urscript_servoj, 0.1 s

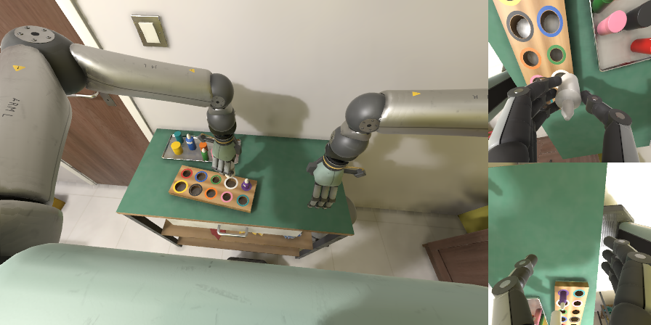R joints 104 45 -116 125 -72 0 -12, 415 -205 941, -2 0 -100, -100 0 2, 105, tips 0 -62 145, 23 60 147, 0 60 147, -23 60 147. L joints 99 24 -112 105 -69 3 -31, 488 95 926, 0 -1 -100, 94 -35 1, 35, tips 0 26 145, 23 -21 146, 0 -27 147, -23 -20 146. Torso joints 778. Base. Head 5 56. Camera 126 6 1492, 55 5 -83, 9 -100 0
servoj([1.8116, 0.7783, -2.0172, 2.1884, -1.2513, -0.0059, -0.2031]) # right
rq_move(43) # right
set_thumb([0.000, -0.062, 0.145]) # right
set_index([0.023, 0.060, 0.147]) # right
set_middle([0.000, 0.060, 0.147]) # right
set_ring([-0.023, 0.060, 0.147]) # right
servoj([1.7288, 0.4223, -1.9591, 1.8370, -1.2098, 0.0502, -0.5353]) # left
rq_move(184) # left
set_thumb([0.000, 0.026, 0.145]) # left
set_index([0.023, -0.021, 0.146]) # left
set_middle([0.000, -0.027, 0.147]) # left
set_ring([-0.023, -0.020, 0.146]) # left
set_torso([0.778])
set_base([0.000, 0.000, 0.0000])
set_head([0.0884, 0.9768])

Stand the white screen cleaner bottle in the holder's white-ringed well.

servoj([1.8112, 0.7776, -2.0174, 2.1872, -1.2513, -0.0059, -0.2036]) # right
rq_move(42) # right
servoj([1.7174, 0.4334, -1.9527, 1.9016, -1.2147, 0.0246, -0.4852]) # left
rq_move(215) # left
set_thumb([0.000, 0.021, 0.144]) # left
set_middle([0.000, -0.018, 0.145]) # left
set_base([0.000, 0.000, -0.0001])
